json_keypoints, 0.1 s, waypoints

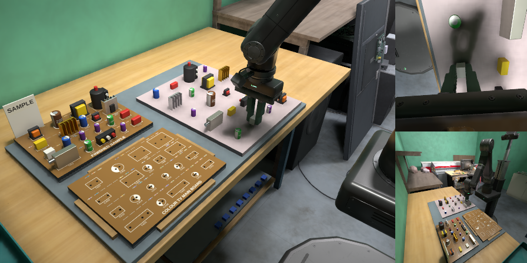R 437 39 808, -1 0 -100, 100 -2 -1, 15. Camera 112 680 1291, 50 -62 -60, -77 -64 1
{"arm": {"points": [437.8, 38.8, 928.1, 419.8, 38.9, 808.2, 454.3, 38.3, 808.0]}}

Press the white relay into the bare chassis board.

{"arm": {"points": [438.9, 52.5, 968.1, 428.4, 53.0, 848.2, 448.4, 52.4, 848.1]}}
